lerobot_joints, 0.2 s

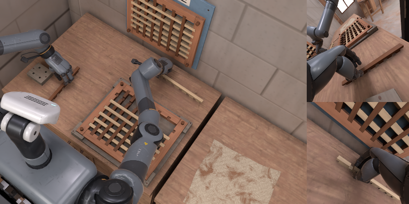R joints 65 2 -71 35 28 -49 67, 740 52 893, 6 0 -100, 100 -2 6, 17, tips 17 30 123, 25 63 124, 6 64 124, -13 40 66. L joints 10 87 -29 105 125 -60 -83, 428 358 918, 0 -6 -100, -10 99 -6, 18, tips 17 -29 124, 25 -64 125, 6 -64 125, -13 -40 66. Torso joints 737. Base. Camera -75 -387 2264, 43 24 -87, 59 -81 7
{"right_j1.pos": 65.1, "right_j2.pos": 1.6, "right_j3.pos": -70.6, "right_j4.pos": 35.4, "right_j5.pos": 28.2, "right_j6.pos": -48.9, "right_j7.pos": 67.4, "right_grip.pos": 18, "right_thumb_x.pos": 17.0, "right_thumb_y.pos": 29.9, "right_thumb_z.pos": 123.2, "right_index_x.pos": 25.0, "right_index_y.pos": 63.4, "right_index_z.pos": 124.1, "right_middle_x.pos": 5.6, "right_middle_y.pos": 63.7, "right_middle_z.pos": 124.2, "right_ring_x.pos": -13.1, "right_ring_y.pos": 40.4, "right_ring_z.pos": 66.4, "left_j1.pos": 9.9, "left_j2.pos": 87.3, "left_j3.pos": -29.5, "left_j4.pos": 104.9, "left_j5.pos": 124.8, "left_j6.pos": -59.7, "left_j7.pos": -82.9, "left_grip.pos": 19, "left_thumb_x.pos": 16.7, "left_thumb_y.pos": -29.5, "left_thumb_z.pos": 123.7, "left_index_x.pos": 25.0, "left_index_y.pos": -63.6, "left_index_z.pos": 124.7, "left_middle_x.pos": 5.6, "left_middle_y.pos": -63.9, "left_middle_z.pos": 124.9, "left_ring_x.pos": -13.1, "left_ring_y.pos": -40.3, "left_ring_z.pos": 66.3, "t1.pos": 737.3, "forward.pos": 0.0, "left.pos": 0.0, "turn_left.pos": 0.0}

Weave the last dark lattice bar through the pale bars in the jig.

{"right_j1.pos": 65.1, "right_j2.pos": 1.5, "right_j3.pos": -70.6, "right_j4.pos": 35.2, "right_j5.pos": 28.2, "right_j6.pos": -48.8, "right_j7.pos": 67.3, "right_grip.pos": 10, "right_thumb_x.pos": 17.0, "right_thumb_y.pos": 33.9, "right_thumb_z.pos": 123.2, "right_index_x.pos": 25.0, "right_index_y.pos": 60.4, "right_index_z.pos": 124.1, "right_middle_x.pos": 5.6, "right_middle_y.pos": 59.7, "right_middle_z.pos": 124.2, "right_ring_x.pos": -13.2, "right_ring_y.pos": 40.4, "right_ring_z.pos": 66.5, "left_j1.pos": 9.9, "left_j2.pos": 87.3, "left_j3.pos": -29.5, "left_j4.pos": 104.9, "left_j5.pos": 124.8, "left_j6.pos": -59.7, "left_j7.pos": -82.9, "left_grip.pos": 19, "left_thumb_x.pos": 16.8, "left_thumb_y.pos": -29.5, "left_thumb_z.pos": 123.8, "left_index_x.pos": 24.7, "left_index_y.pos": -63.7, "left_index_z.pos": 124.7, "left_middle_x.pos": 5.6, "left_middle_y.pos": -63.9, "left_middle_z.pos": 125.0, "left_ring_x.pos": -13.3, "left_ring_y.pos": -40.0, "left_ring_z.pos": 66.2, "t1.pos": 737.3, "forward.pos": 0.0, "left.pos": 0.0, "turn_left.pos": 0.0}
